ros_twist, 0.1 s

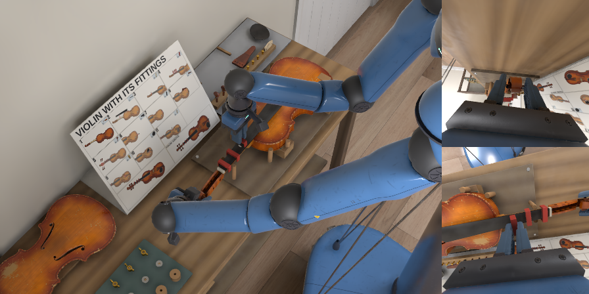R 506 -82 982, 0 0 -100, 42 91 0, 11. L 579 90 907, -16 -70 -70, 94 -31 11, 39. Base. Camera 309 904 2378, 14 -55 -82, -98 -22 -2

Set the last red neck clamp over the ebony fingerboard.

right_twist: {linear: {x: -0.002, y: -0.001, z: -0.007}, angular: {x: 0.13, y: -0.19, z: 0.04}}
right_gripper: {position: 0.000}
left_twist: {linear: {x: 0.000, y: 0.000, z: 0.000}, angular: {x: 0.00, y: 0.00, z: 0.00}}
left_gripper: {position: 0.001}
cmd_vel: {linear: {x: 0.000, y: 0.000}, angular: {z: 0.00}}
